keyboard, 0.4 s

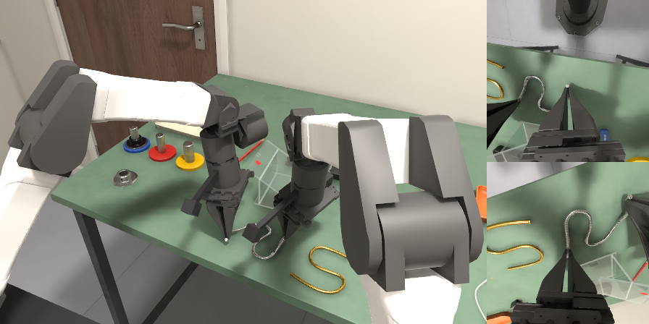R 75 535 512, 5 96 28, -65 -18 74, 4. L -39 539 517, 14 99 -10, -95 16 25, 4. Camera 1425, -1 59 81, 100 1 0

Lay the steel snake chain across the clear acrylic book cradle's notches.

R> d19 r89 w9 i7 e3 j9 x4 L> a2 r83 w20 i2 l15 x4
